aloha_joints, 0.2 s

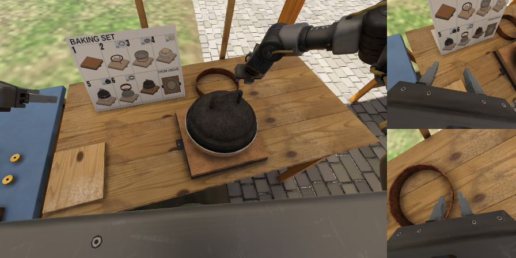R joints 98 28 -125 84 -44 -18 -30, 701 -274 81, 53 -3 -85, -8 -100 -1, 31. L joints 125 83 -115 127 -57 -4 -71, 490 414 247, 58 -27 -77, -42 -91 0, 60. Torso joints 685. Base. Camera 119 -5 607, 53 -4 -85, -7 -100 0
[2.180, 1.442, -2.013, 2.213, -1.003, -0.072, -1.231, 0.55, 1.709, 0.493, -2.176, 1.465, -0.763, -0.307, -0.520, 0.28, 0.685, 0.000, 0.000, 0.000]

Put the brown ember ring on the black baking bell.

[2.180, 1.441, -2.013, 2.212, -1.003, -0.072, -1.231, 0.55, 1.688, 0.481, -2.178, 1.425, -0.743, -0.298, -0.537, 0.28, 0.685, 0.000, 0.000, 0.000]
